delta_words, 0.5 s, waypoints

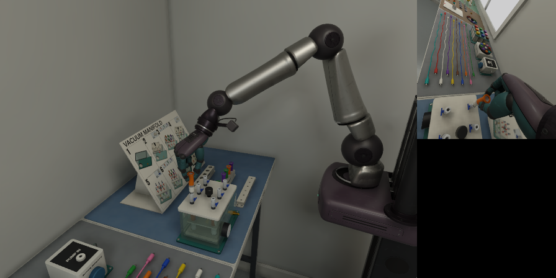R -60 421 709, -2 100 -2, -84 -3 -55, 2, tips 18 35 124, 16 58 125, 7 45 63, -10 43 56, -22 41 51. Base. Camera 643, 0 39 92, 100 1 0

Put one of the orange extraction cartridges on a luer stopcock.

R down 4 away 1 close 2t502529487i506471485m500499501r500500500l500500500 B500500500
